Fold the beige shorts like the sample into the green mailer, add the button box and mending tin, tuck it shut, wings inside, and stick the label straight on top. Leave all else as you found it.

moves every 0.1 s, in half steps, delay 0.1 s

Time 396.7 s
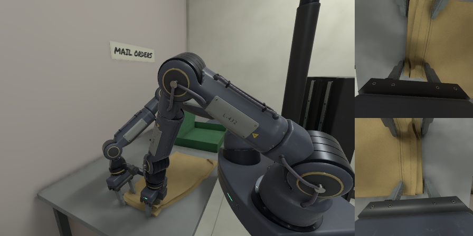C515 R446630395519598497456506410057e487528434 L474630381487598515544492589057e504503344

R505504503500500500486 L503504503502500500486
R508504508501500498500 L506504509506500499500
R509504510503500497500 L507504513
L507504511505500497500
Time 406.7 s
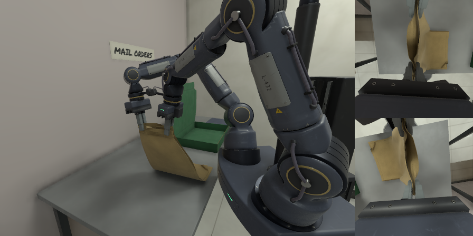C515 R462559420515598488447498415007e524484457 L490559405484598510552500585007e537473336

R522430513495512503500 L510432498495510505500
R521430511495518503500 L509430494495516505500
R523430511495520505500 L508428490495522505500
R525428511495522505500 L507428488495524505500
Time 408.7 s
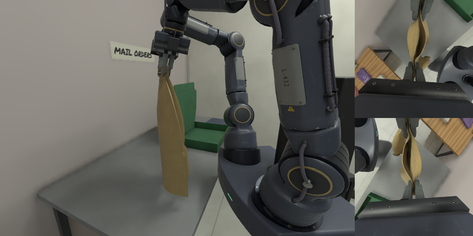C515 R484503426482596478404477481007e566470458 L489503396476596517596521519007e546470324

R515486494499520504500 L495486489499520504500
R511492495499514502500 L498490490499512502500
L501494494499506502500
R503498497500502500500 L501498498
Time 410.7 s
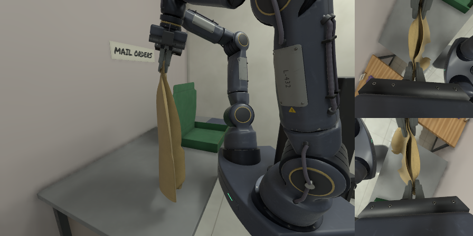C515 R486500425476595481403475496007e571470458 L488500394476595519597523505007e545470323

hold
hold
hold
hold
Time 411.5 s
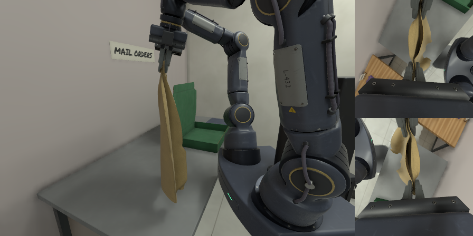C515 R486500425476595481403475496007e571470458 L488500394476595519597523505007e545470323

hold
hold
hold
hold
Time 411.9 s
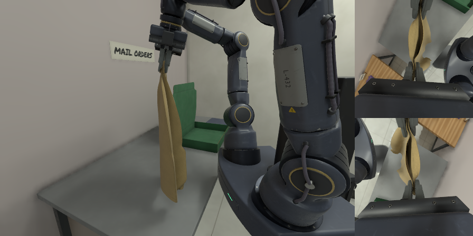C515 R486500425476595481403475496007e571470458 L488500394476595519597523505007e545470323

hold
hold
hold
hold
B499497498
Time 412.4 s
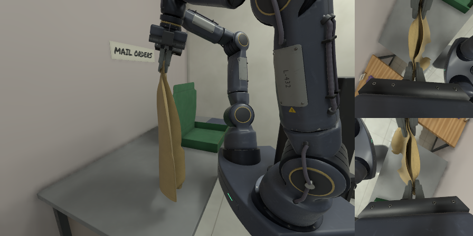C515 R486500425476595481403475496007e571470458 L488500394476595519597523505007e545470323

B496490493
B493482488
L506498507 B490473483
B488466478
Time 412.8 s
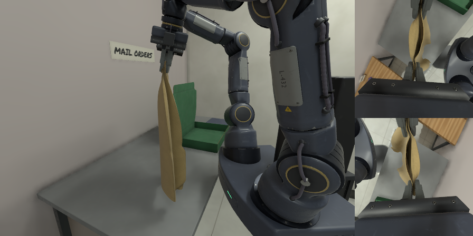C515 R489500432475595482403475499007e576470466 L490500402477595520597523502007e546470332

B485459473
B482454469
B479449465
B477443461
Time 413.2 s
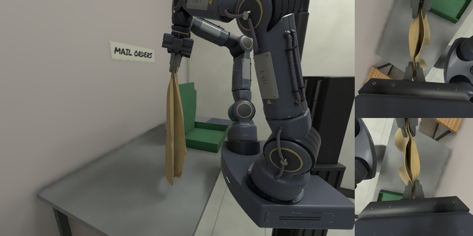C515 R499500455474595483403475506007e586470480 L497500425478595522597523495007e548470349

B476439459
R503500503 B476437458
B475437458
B474435456
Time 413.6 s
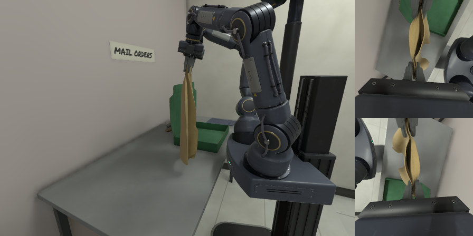C515 R519500492472595486405475518007e609470506 L514500462481595524596523483007e554470380

B474435457
B475437458
B477442461
B479446464
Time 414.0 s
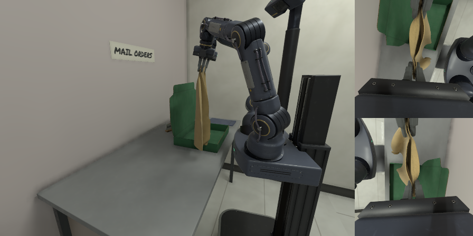C515 R549500533470595490408475531007e642470535 L539500504485595526592523469007e568470419

B480449466
B483457471
B485462474
B488469479
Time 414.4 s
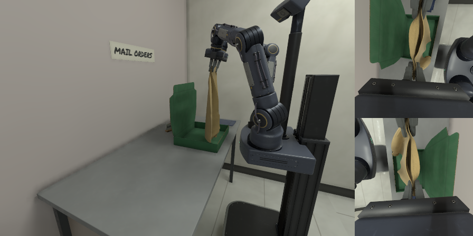C515 R571500557470595493412475540007e664470549 L559500529488595528589523460007e579470441

B492477485
B495485490
B497493495
hold
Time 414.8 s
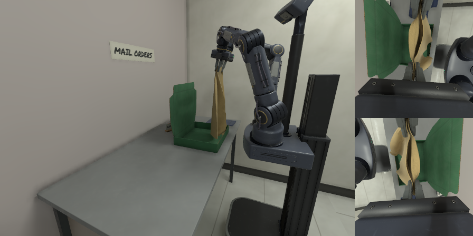C515 R581500566469595495414475544007e671470554 L568500538489595528587523457007e583470448

hold
hold
hold
hold
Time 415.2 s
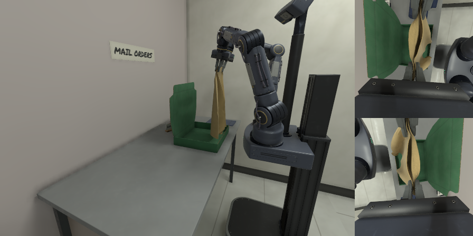C515 R582500566470595495414475544007e672470554 L568500538489595528587523457007e584470448

hold
hold
hold
hold
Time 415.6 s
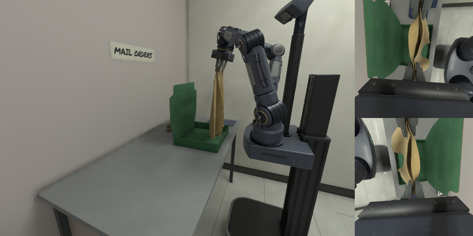C515 R582500566470595495414475544007e672470554 L568500538489595528587523457007e584470448

hold
hold
hold
hold
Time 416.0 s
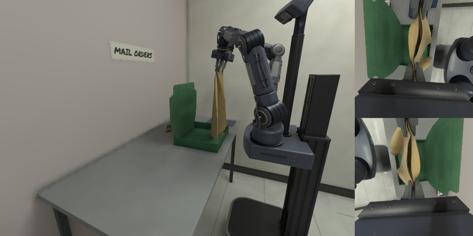C515 R582500566470595495414475544007e672470554 L568500538489595528587523457007e584470448

hold
hold
hold
hold
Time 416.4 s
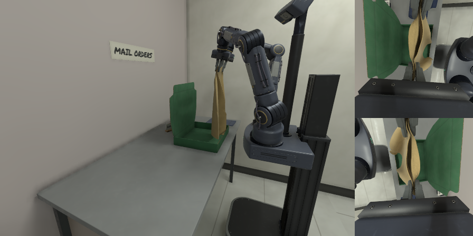C515 R582500566470595495414475544007e672470554 L568500538489595528587523457007e584470448

hold
hold
hold
hold
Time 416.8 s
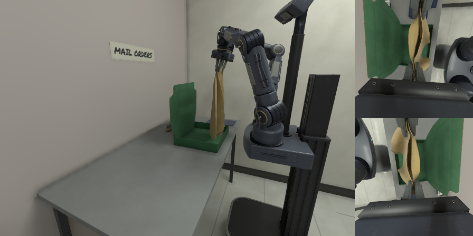C515 R582500566470595495414475544007e672470554 L568500538489595528587523457007e584470448

hold
hold
hold
hold
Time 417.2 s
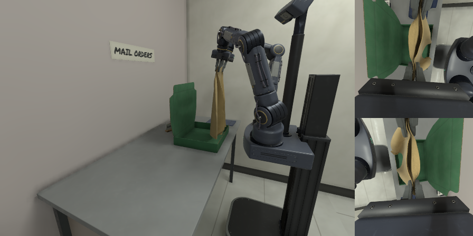C515 R582500566470595495414475544007e672470554 L568500538489595528587523457007e584470448

hold
hold
hold
hold
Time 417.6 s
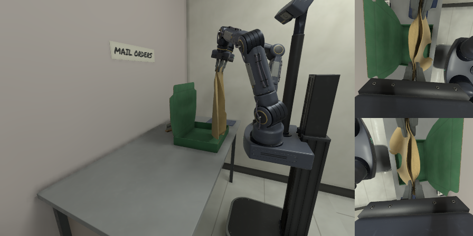C515 R582500566470595495414475544007e672470554 L568500538489595528587523457007e584470448

R490502492 L490502492
R478508487 L478508487
R467514483 L467514481
R463520482 L462518480
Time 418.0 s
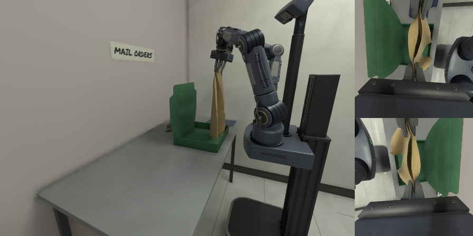C515 R578501564470595495414475544007e669470556 L565502537489595528587523457007e583470446

R465524483 L465524483
R471526488500498500500 L473526488
R481528496 L480528494
R488534501 L486532501
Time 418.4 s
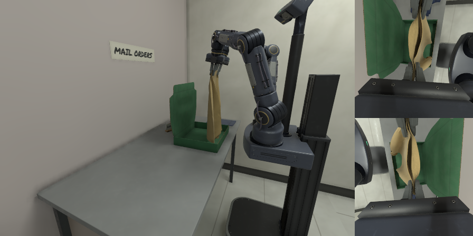C515 R571507562470595495413475543007e664470558 L557507534489595529587523457007e581470443

R493538506502500501500 L493538504500500502500
R495542505 L497542505
R497542507501502504500 L495542505500500502500
R496538509 L494536508500500502500
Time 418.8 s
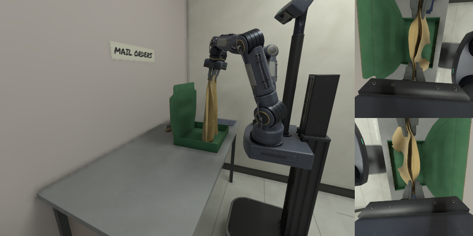C515 R569516563470595495413474543007e664470558 L555516536488595529587524457007e580471443

R491532514502500501500 L491532512503500503500
R486526520502500501500 L486526520
R481520525501500504500 L481522525501500504500
R478518530501500504500 L478518530
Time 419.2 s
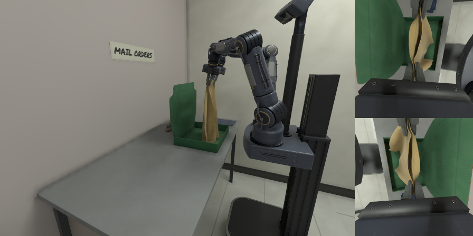C515 R567523566468595496414473543007e663471559 L553523539487595530587526457007e579471445

R475518535503500503500 L477516534503500503500
R474516537 L473516535
R473516533503500503500 L473518533
R472518531 L472518531501500504500
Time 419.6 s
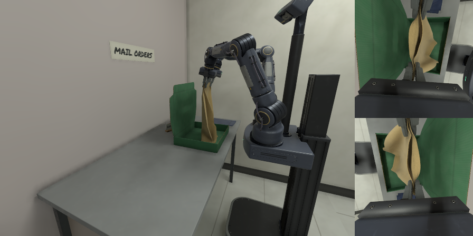C515 R561527574466594497414471542007e658472562 L547527547485594531586528458007e576474452

R474520529 L473520527
R475520524501502504500 L475520524503502503500
R476522520503502505500 L476524520503500503500
R478526520503500505500 L478526520503500503500
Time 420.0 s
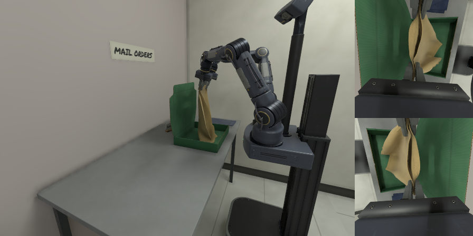C515 R554533582464593498415468542007e651474566 L540533554483593532585530458007e572478460

R478528520 L476528520503500505500
R477530518503500503500 L475528518
R477530518 L477530516503500503500
R477532518503500503500 L477530516503500503500
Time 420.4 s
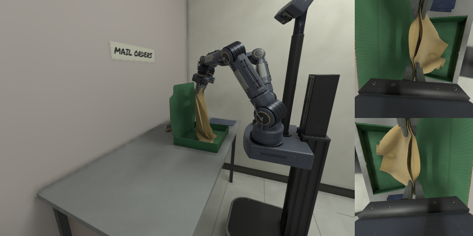C515 R549540586462592500416465541007e646476569 L535539559480592533585533458007e569481465

R477532516503500505500 L479532515503500503500
R478532513 L478532513503500503500
R483524508501502504500 L483526508501500504500
R489516505 L489518505501500504500
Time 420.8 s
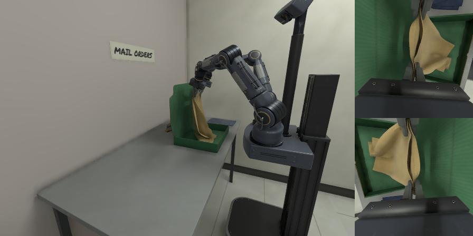C515 R544546590460592501416463541007e643477572 L530546562479591534584535459007e567483467

L496508501
R501500498
R501498498
hold
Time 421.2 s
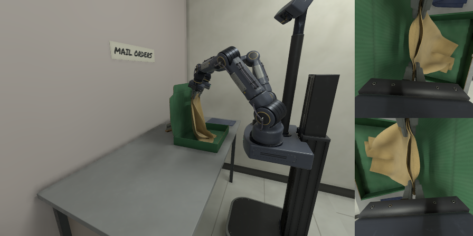C515 R542549591459591501417462541007e642478572 L529549563477591534584536459007e566484469

hold
hold
L501496498
hold
L501496498
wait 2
